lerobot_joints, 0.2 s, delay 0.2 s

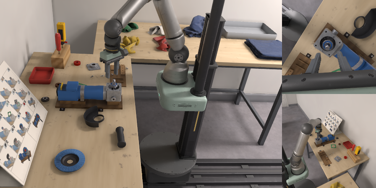R joints 11 22 58 103 -19 66 -79, 414 273 163, 0 0 -100, 73 68 0, 42. Torso joints 452. Camera 419 1464 847, -11 -83 -55, -99 7 8
{"j1.pos": 10.7, "j2.pos": 21.5, "j3.pos": 57.9, "j4.pos": 103.2, "j5.pos": -19.5, "j6.pos": 66.3, "j7.pos": -79.5, "grip.pos": 38, "t1.pos": 452.4}

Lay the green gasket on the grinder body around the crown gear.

{"j1.pos": 9.8, "j2.pos": 25.8, "j3.pos": 48.2, "j4.pos": 100.3, "j5.pos": -21.2, "j6.pos": 63.4, "j7.pos": -64.6, "grip.pos": 74, "t1.pos": 452.4}
